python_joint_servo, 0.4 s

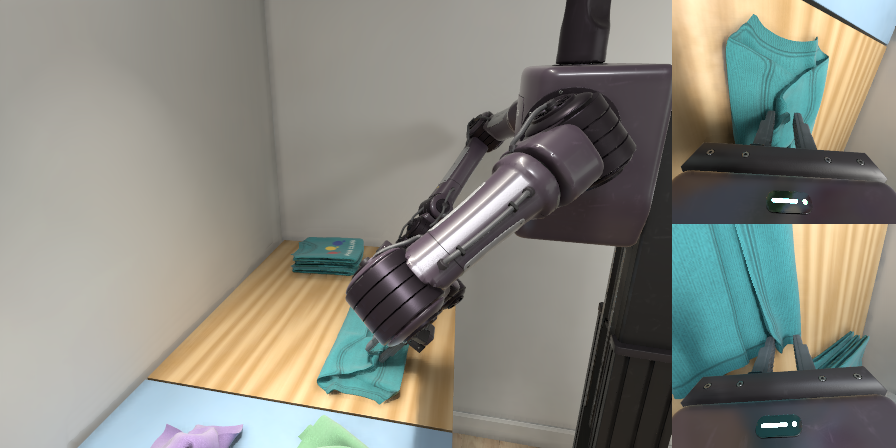R joints 58 63 -110 111 -2 -44 7, 460 -225 31, 61 5 -79, 79 7 61, 26. L joints 52 38 -112 117 -8 -79 28, 369 80 38, 61 5 -79, 79 7 61, 26. Torso joints 791. Base. Camera 165 847 610, 33 -88 -34, -94 -34 -3
right.servo_j([1.010, 1.093, -1.922, 1.946, -0.039, -0.771, 0.120])
right.gripper.move(0.026)
left.servo_j([0.916, 0.666, -1.956, 2.036, -0.131, -1.378, 0.496])
left.gripper.move(0.026)
torso.move(0.791)
base.move(0.000, 0.000, 0.000)

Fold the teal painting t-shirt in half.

right.servo_j([1.015, 1.122, -1.920, 1.986, -0.044, -0.784, 0.114])
right.gripper.move(0.030)
left.servo_j([0.911, 0.673, -1.950, 2.068, -0.135, -1.406, 0.494])
left.gripper.move(0.030)
